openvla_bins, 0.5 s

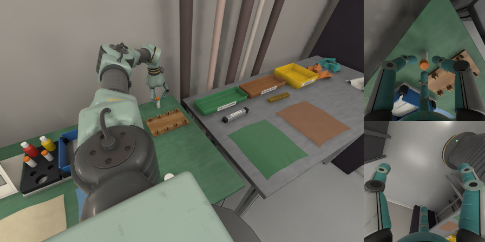R 466 509 -118, 0 71 71, -47 -62 62, 142, tips 0 -82 147, 71 41 147, -71 41 147. L -131 -126 901, 0 71 71, 98 -16 16, 38, tips 0 27 147, 23 -14 147, -23 -13 146. Base. Head 62 45. Camera 618, 0 -71 -71

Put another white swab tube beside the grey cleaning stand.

128 128 128 128 128 128 255 128 128 128 128 128 128 128 128 128 128 128 128 128 128 128 34 128 121 128 122 132 128 133 130 128 128 128 128 128 128
